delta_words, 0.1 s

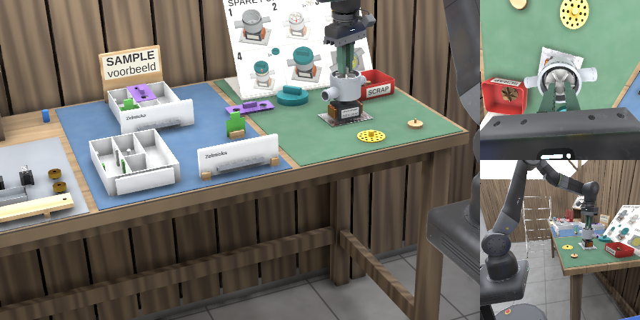R 243 706 1964, 0 100 0, -76 0 -64, 15. Base. Camera 850, -2 44 90, 100 5 0

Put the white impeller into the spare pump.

R down 3 away 1 close 14 B500500500
